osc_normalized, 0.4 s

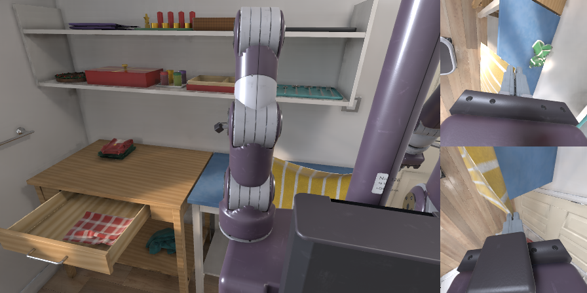R 396 -251 1153, 53 -9 -85, 85 3 53, 2. L 398 244 1150, 52 9 -85, 86 -3 52, 7. Base. Camera -403 143 1537, 88 21 -42, 23 -97 1

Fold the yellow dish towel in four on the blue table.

[0.000, -0.009, -0.001, 0.000, 0.000, 0.000, 1.00, 0.003, -0.009, -0.001, 0.000, 0.000, 0.000, 0.85, 0.005, -0.320, -0.001]
